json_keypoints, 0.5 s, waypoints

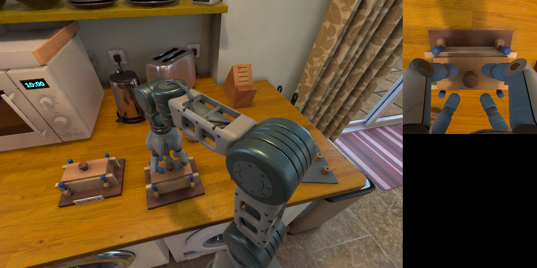R 305 421 139, 0 0 -100, 13 99 0, 57, tips 0 -38 158, 38 0 158, 0 38 158, -37 0 157. Base. Head 21 45. Camera 16 193 624, 66 25 -71, 36 -93 0
{"arm": {"points": [305.2, 420.6, 258.9, 300.0, 382.4, 138.9, 310.3, 459.0, 138.9], "thumb": [0.0, -38.1, 157.6], "index": [37.8, 0.0, 157.6], "middle": [0.0, 38.2, 157.8], "ring": [-37.2, 0.0, 157.3]}, "base": [0.0, 0.0, 0.000], "head": [0.367, 0.784]}

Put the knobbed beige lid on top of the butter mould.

{"arm": {"points": [292.8, 398.0, 322.7, 287.5, 359.5, 202.7, 297.8, 436.5, 202.7], "thumb": [0.0, -38.0, 157.6], "index": [37.4, 0.0, 157.2], "middle": [0.0, 38.0, 157.9], "ring": [-37.5, 0.0, 157.4]}, "base": [-0.1, 0.0, 0.000]}
